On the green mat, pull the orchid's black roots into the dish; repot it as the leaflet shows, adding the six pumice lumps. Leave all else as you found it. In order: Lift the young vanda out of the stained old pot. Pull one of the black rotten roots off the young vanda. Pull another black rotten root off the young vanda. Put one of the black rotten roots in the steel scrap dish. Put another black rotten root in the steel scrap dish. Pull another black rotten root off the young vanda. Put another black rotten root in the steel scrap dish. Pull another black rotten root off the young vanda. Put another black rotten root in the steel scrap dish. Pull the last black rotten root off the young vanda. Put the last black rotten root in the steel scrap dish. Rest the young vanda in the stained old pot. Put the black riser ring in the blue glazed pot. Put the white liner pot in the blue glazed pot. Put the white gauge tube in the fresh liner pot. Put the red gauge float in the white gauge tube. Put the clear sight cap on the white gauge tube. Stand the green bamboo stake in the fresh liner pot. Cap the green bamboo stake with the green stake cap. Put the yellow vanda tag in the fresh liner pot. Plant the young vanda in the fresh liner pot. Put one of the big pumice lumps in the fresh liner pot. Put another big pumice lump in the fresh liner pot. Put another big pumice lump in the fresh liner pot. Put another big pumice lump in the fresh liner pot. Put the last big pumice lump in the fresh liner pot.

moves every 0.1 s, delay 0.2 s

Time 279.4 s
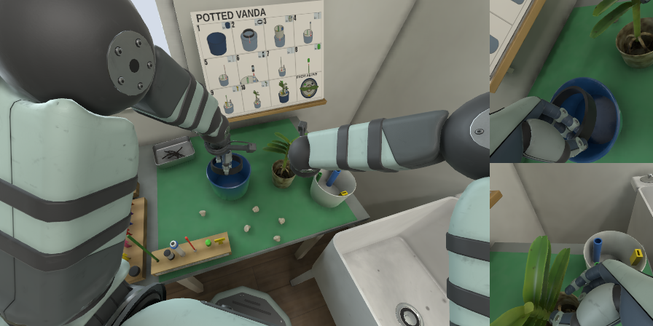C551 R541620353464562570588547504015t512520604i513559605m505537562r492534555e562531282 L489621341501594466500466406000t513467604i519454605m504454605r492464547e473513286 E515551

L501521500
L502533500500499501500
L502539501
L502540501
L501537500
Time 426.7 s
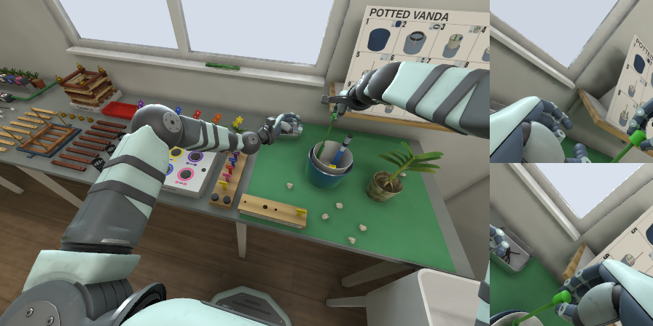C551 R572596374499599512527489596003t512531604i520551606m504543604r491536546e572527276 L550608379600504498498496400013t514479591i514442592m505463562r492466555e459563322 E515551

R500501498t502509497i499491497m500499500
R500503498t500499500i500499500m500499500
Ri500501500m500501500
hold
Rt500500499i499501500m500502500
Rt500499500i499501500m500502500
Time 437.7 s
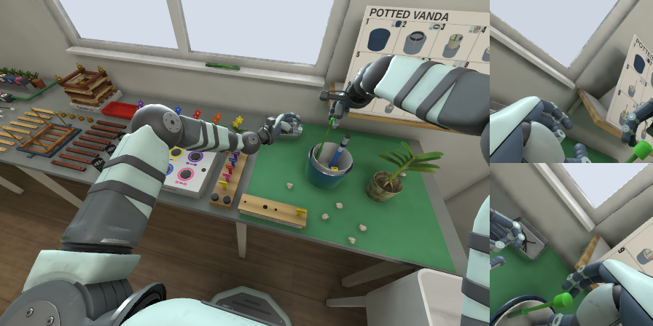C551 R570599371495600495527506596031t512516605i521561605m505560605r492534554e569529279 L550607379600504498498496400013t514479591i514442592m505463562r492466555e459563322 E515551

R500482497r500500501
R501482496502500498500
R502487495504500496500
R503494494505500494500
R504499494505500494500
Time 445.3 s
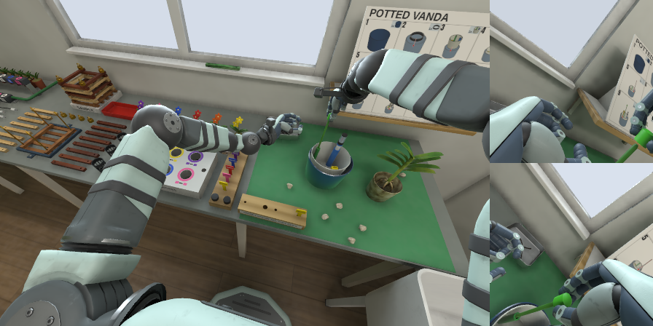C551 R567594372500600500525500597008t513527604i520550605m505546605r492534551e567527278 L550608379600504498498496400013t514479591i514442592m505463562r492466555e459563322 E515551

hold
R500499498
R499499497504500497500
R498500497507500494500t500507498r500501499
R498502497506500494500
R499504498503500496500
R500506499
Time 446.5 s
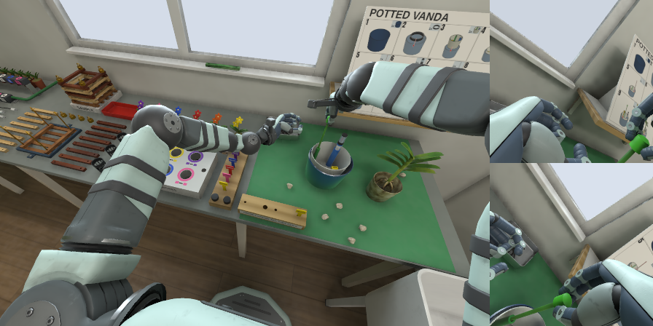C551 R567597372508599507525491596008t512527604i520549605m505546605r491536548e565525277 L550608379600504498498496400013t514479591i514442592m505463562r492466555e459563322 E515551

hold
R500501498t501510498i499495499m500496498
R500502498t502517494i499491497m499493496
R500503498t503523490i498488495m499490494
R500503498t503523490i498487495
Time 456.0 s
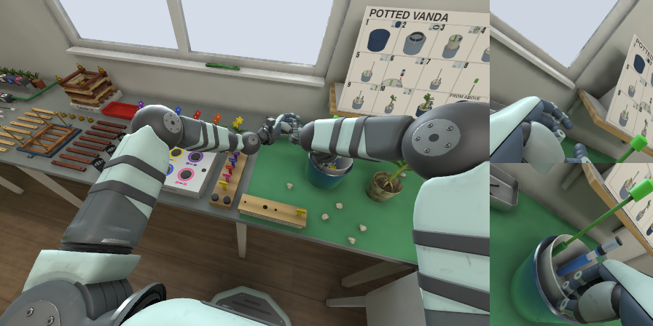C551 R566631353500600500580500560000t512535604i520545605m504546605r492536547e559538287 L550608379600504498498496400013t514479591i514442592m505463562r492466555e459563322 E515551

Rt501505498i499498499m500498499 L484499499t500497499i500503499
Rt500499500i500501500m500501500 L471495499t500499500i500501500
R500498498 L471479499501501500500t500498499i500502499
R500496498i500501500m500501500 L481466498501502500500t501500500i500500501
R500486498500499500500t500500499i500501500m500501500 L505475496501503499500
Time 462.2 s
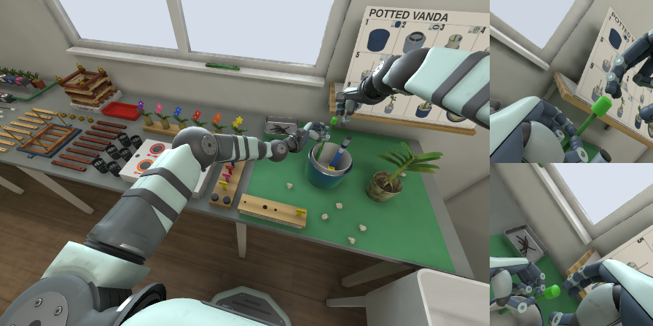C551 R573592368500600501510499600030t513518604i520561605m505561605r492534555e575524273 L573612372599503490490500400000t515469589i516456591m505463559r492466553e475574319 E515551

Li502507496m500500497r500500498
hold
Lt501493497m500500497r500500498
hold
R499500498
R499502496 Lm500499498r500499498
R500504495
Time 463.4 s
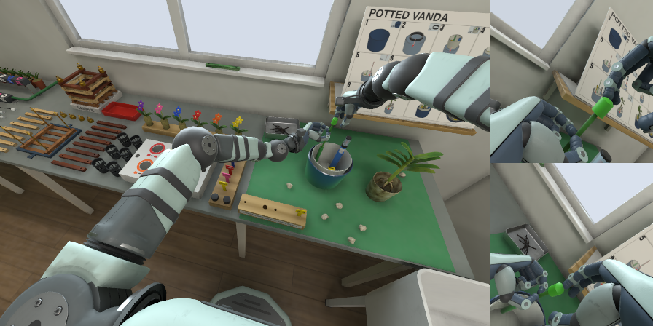C551 R573594367500600502510498599031t513518604i520563605m505561605r492534555e576524273 L573612372599503490490500401000t515469590i516457592m506462553r492465547e476574319 E515551

Ri499496500
hold
Ri500495500
R500508496
R500512494498500501500i500495500
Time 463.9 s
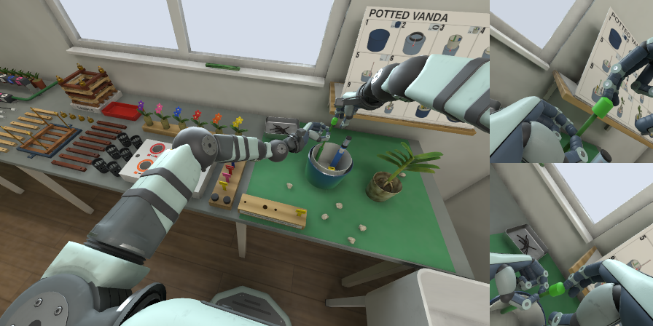C551 R573594367500600502510498599031t513518604i520563605m505561605r492534555e577524273 L573612372599503490490500400000t515469590i516457592m506462553r491464547e476574319 E515551

R499513493497500501500
R499513494i500494500
Ri500493500
Ri500492500
hold
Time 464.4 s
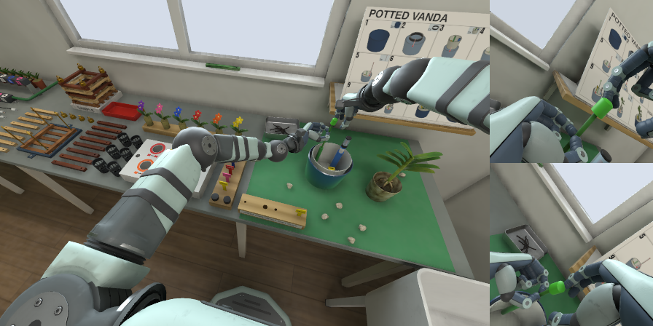C551 R574595367499600503511497599031t513518604i520564606m505561605r492534555e578524273 L573612373599503490490500400000t514469590i516457591m506462553r491464547e476574319 E515551

R498511495
R498514494i500492499
R497517492i500491499
R497518492
Ri500489499
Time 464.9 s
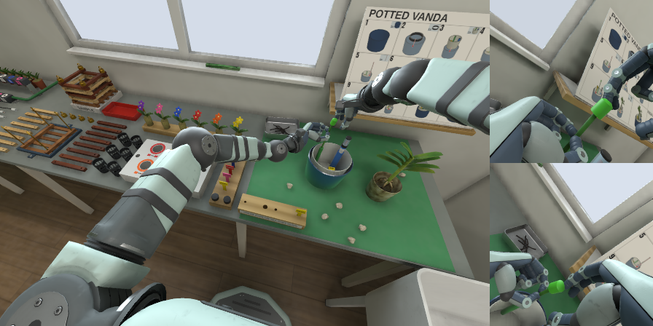C551 R574595367499600504511496599032t513518604i520564606m505561605r492534555e578524272 L573612373599503490490500400000t514469590i516457591m506462553r491464547e476574320 E515551

hold
Ri501498499
Ri501502500
Ri501504501
Ri501506501
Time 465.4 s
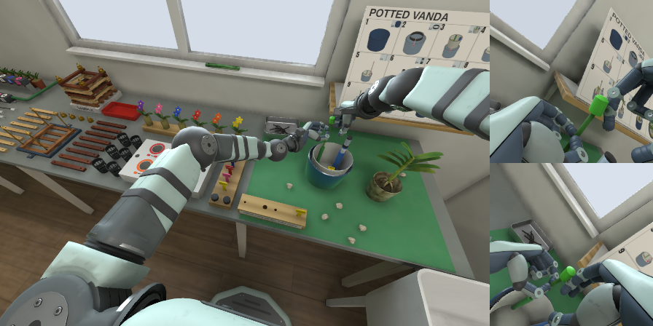C551 R573600365499600500510500599026t513518604i519552604m505561605r492534555e578525272 L572612373599503490490500400000t515469590i516457591m506462553r491464547e475574319 E515551

Ri501507501
R498499499i501507501
R499492498i501507501
R500482496i501507501
R499476496i501506500
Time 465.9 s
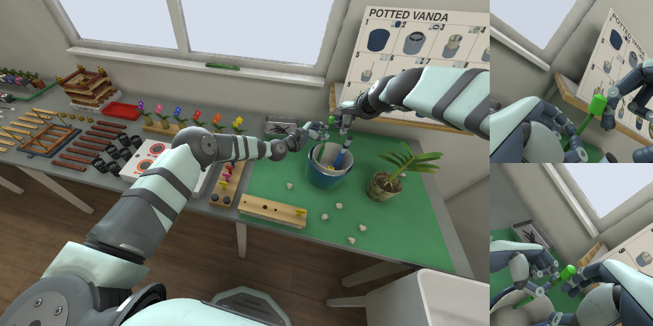C551 R573599364499600500510500599029t513518604i520558605m505561605r492534555e578524272 L572612373599503490490500400000t515469590i516456592m506462553r491464547e475574319 E515551

R499475497i500503500
R499482499i500500499
R499492499i499498500
Ri499497500
hold
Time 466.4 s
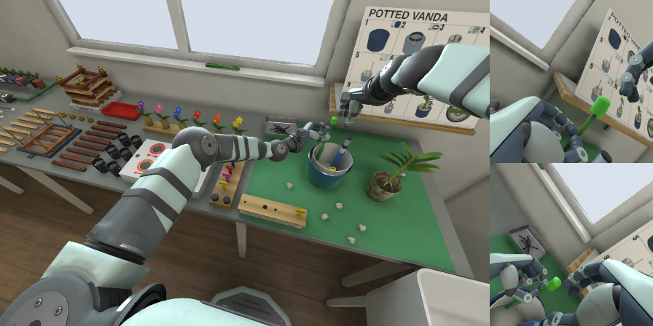C551 R573589364499600500510500600031t513518604i520563605m505561605r492534555e577521269 L573612372599503490490500400000t515469590i516456592m506462553r491464547e476574319 E515551

Ri500499500
hold
R499500502499500499500
R497503510496500497500
R495506517494500496500
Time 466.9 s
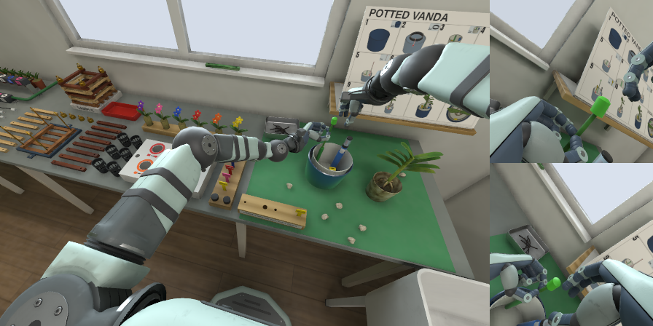C551 R573589364499600500510500600030t513518604i520561605m505561605r492534555e576521270 L573612372599503490490500400000t515469590i516456592m506462553r491464547e475574319 E515551

R493506520493500495500
R493507518493500496500
R495509510496500497500
R499511503498500498500
R501512498
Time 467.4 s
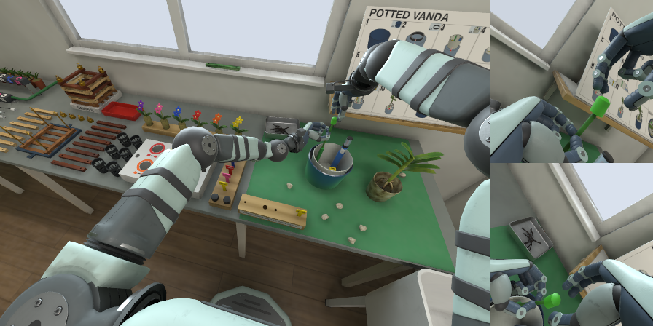C551 R571594373507599488510512599030t513518604i520561605m505561605r492534555e565531281 L573612372599503490490500400000t515469590i516456592m506462553r491464547e476574318 E515551

R501512497
R500506498
hold
hold
hold
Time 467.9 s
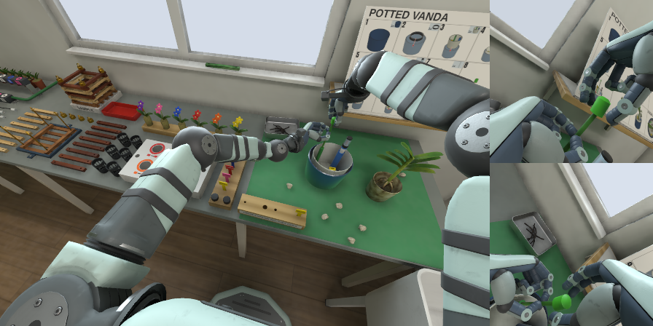C551 R571598373507599487510512599030t513518604i520561605m505561605r492534555e565533283 L573612372599503490490500400000t515469590i516456592m506462553r491464547e475574319 E515551

hold
hold
R500499498
hold
R500499498
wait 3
Rt500504500i500496500m500496500
Rt500505500i500495500m500495500
Ri500495500
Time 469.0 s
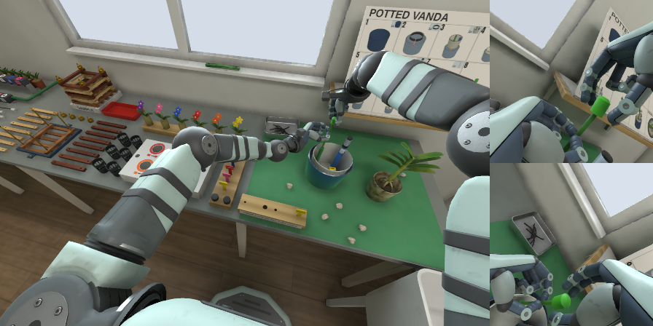C551 R572598373507599487510512599029t513519604i520560605m505560605r492534555e565533283 L573612372599503490490500400000t515469590i516456592m506462553r491464547e476574319 E515551

Rt500504500i500495500m500495500
Rt500504500i500495500m500495500
Rt500504500i500495500m500495500
Rt500504500i500495500m500495500
Rt500499500i500495500m500495500
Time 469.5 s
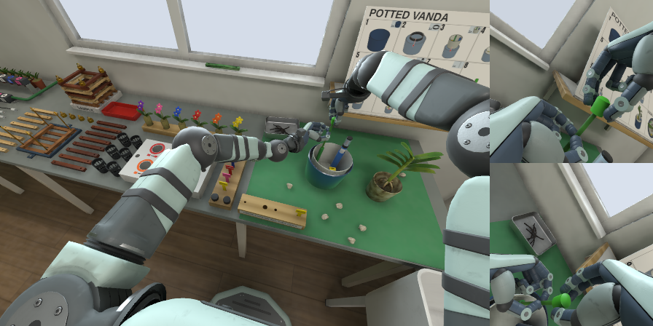C551 R572598373507599487510512599015t513525605i520552605m505552605r492534555e565533283 L573612372599503490490500400000t515469590i516456592m506462553r491464547e475574319 E515551

Ri500495500m500495500 Lt500493497i502508495
Ri500499500m500495500
Rm500495500
Rt500502500i500499500
Rt500508499i499495499m500499499r500500499
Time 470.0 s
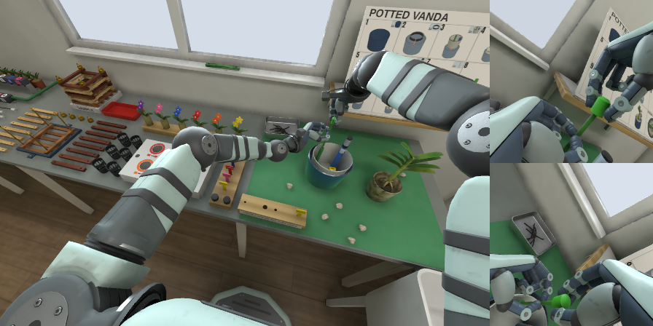C551 R572598373507599487510512599011t513523605i520549606m505545605r492534555e565533283 L573612372599503490490500401000t514469590i516456592m506462553r491464547e475574319 E515551

Rt501512497i499493498m499497498r500500497
Rt501508498i499495498m500499498
Ri499495498
R500500498502500501500t502508498i498493498m500499499r500500498
R500500498505500502500r500500498
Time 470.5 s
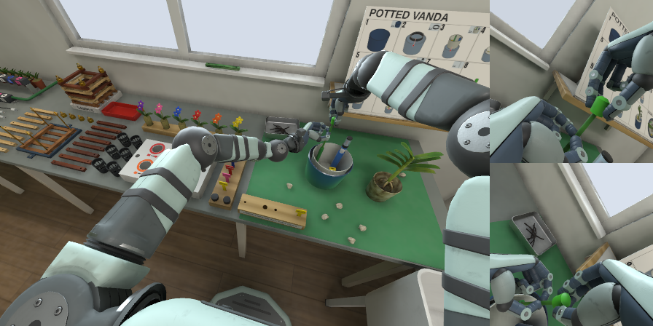C551 R572598373507599487510512599007t512526604i520548606m505544604r492534553e565533283 L573612372599503490490500400000t514469590i516456592m506462553r491464547e475574319 E515551

R500500497506500503500i498493497r500500498
R500501497506500504500t502510497i499492497m500498499r500500498
R500501498506500504500m500498500r500500498
R500501498506500504500e516502496
R500501498506500503500t502512497i498491497r500501498
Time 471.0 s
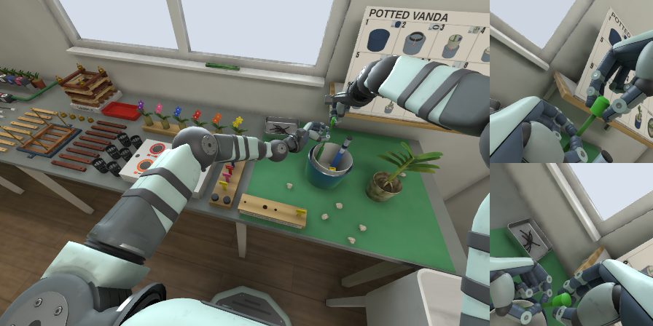C551 R572599373501600498510502599006t512527604i521548606m505543604r492534550e572530279 L573612372599503490490500400000t514469590i516456592m506462553r491464547e475574319 E515551

R500502498506500503500t503513496i497490496m500497499
R499501498504500502500t503514496i497489496
R499501498502500501500r500501499
hold
hold
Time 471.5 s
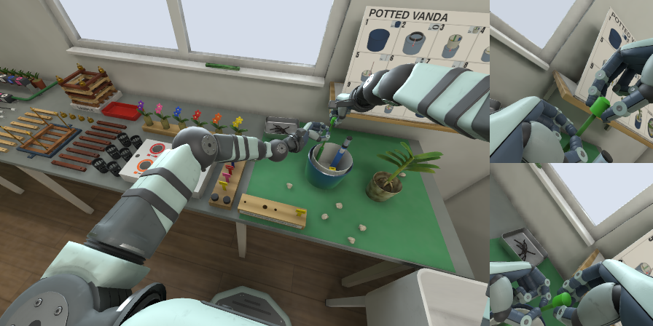C551 R572598373497600506510494599005t512527604i521547606m505542604r492535548e577529276 L573612373599503490490500400000t514469590i516456592m506462553r491464547e475574319 E515551

R499500499
R499498498
R499497498
R500496498
hold
Rt505513496r500501499
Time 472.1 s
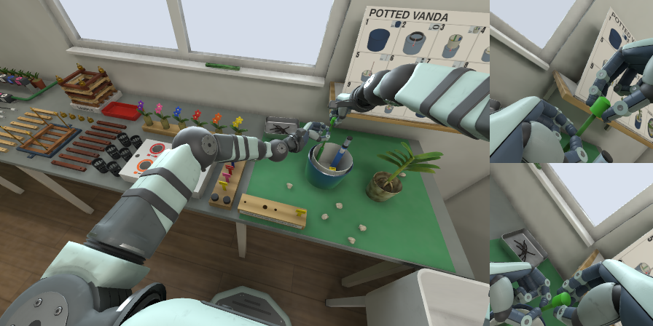C551 R572598372497600506510494599005t512527604i521547606m505542604r492536547e577528276 L573612372599503490490500401000t514469590i516456592m506462553r491464547e475574319 E515551

hold
R499499499i496488495m500498499
hold
Rt503509497i497490496m500501500
R498499499
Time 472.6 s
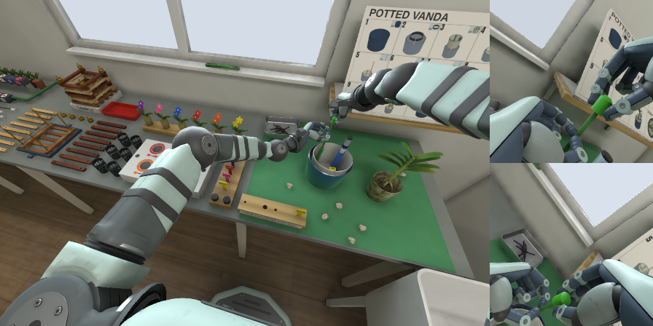C551 R572597372497600506510494599005t513527604i520548606m505542604r492537546e578528276 L573612372599503490490500401000t514469590i516456592m506462553r491464547e475574319 E515551

hold
hold
hold
R499497499
R499494499
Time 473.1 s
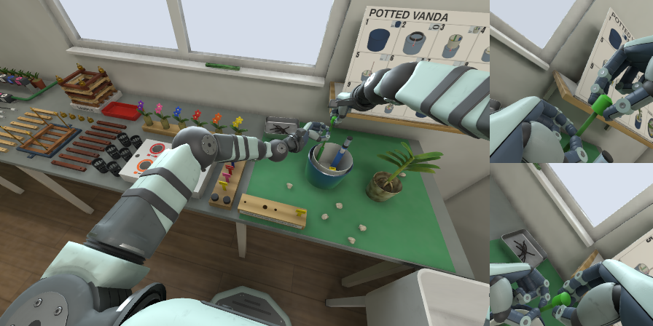C551 R571597372497600506510494599006t513527604i520548606m505543604r492537546e577528276 L573612372599503490490500400000t514469590i516456592m506462553r491464547e475574319 E515551

R499492499
R499493498
hold
hold
hold
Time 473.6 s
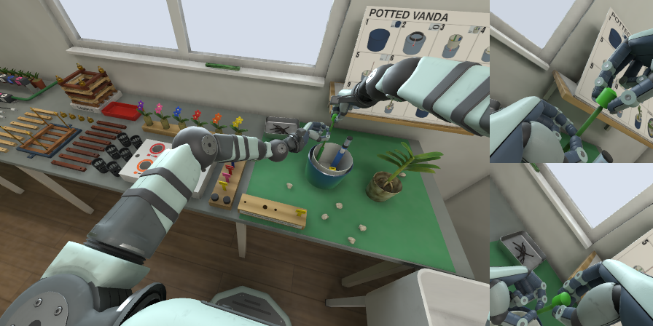C551 R571595372497600506510494599006t513527604i520548606m505543604r492537546e577527275 L573612372599503490490500401000t514469590i516456592m506462553r491464547e475574319 E515551

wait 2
R501501499499500502500
R502504498499500503500
R501506498500500502500
R499507499
R499504499
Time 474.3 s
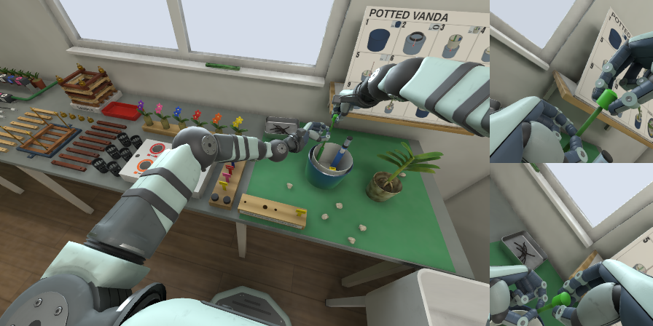C551 R572596372494600505510495599006t513527604i520548606m505543604r492537546e579528275 L573612372599503490490500401000t514469590i516456592m506462553r491464547e475574319 E515551

R499501499
hold
hold
Rt501505499i499495498
R499498499t499500500i500499500
Rt500499500i500501500
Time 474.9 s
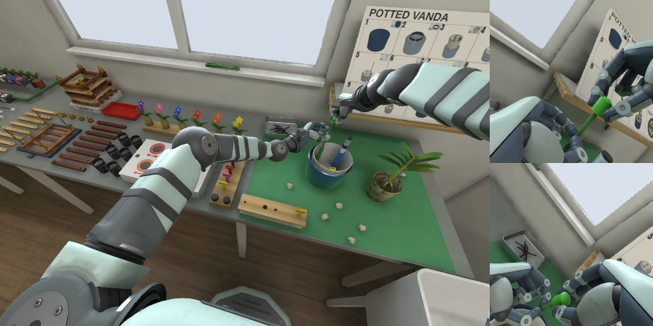C551 R572598372494600506510495599006t513527604i520548606m505543604r492537546e579529276 L573612372599503490490500400000t514469590i516456592m506462553r491464547e475574319 E515551

R499497498m500501500
R499488498501499500500t501499500i499501500m500502500
R498480499502497501500t500499500m500503500
R497483500505493501500t500495500i499505499m500507500
R496492500508488501500t500492500i500510499m500514501r500499504
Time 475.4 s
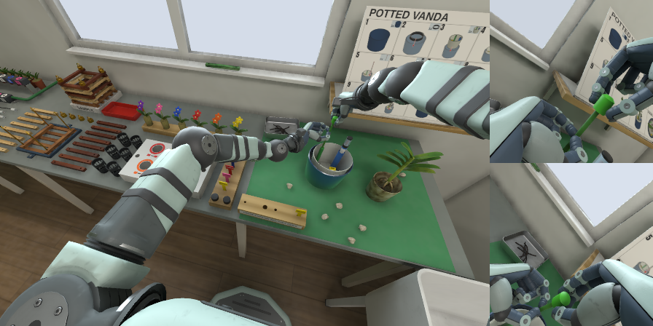C551 R572594372493600506509494599009t513525604i520550606m505544604r492537546e579527274 L573612372599503490490500400000t514469590i516456592m506462553r491464547e475574319 E515551

R496497501510485501500t500490500i500512499m500516501r500499505
R496498502510485501500t500492500m500513501r500500505
R496498502510485501500t500496500r500499505
R495498502510485501500t500499500
R495499502511485501500t500502500r500498503
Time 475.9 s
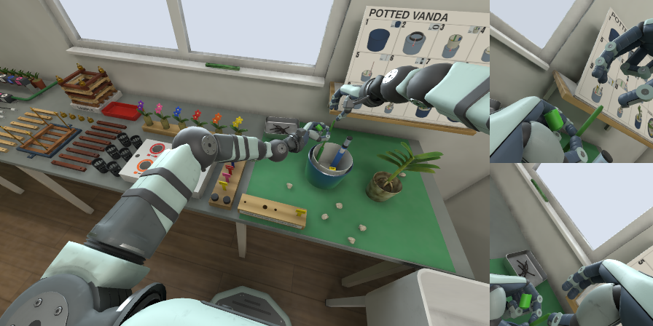C551 R570591374489597520486478597034t513515604i519562605m505561605r492536551e587529271 L573612372599503490490500400000t514469590i516456592m506462553r491464547e475574319 E515551

R495498502511485501500t500502500r500499502
R496498501510484502500
R496497502510485502500
R496498502509487501500
R496499501507490501500
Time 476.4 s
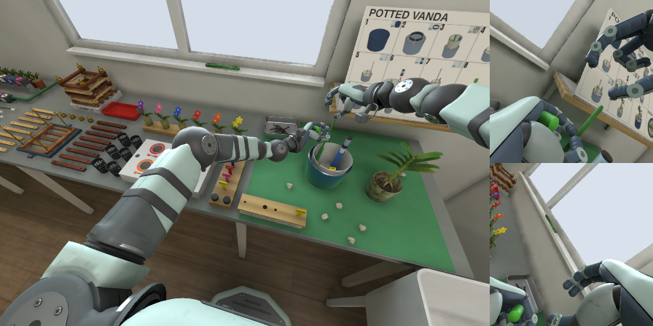C551 R568590376479591534460460582034t513516604i519563605m505563605r492534555e595537271 L573612372599503490490500400000t514469590i516456592m506462553r491464547e475574319 E515551

R497499499504494500500
hold
R499499499500500500500
hold
hold
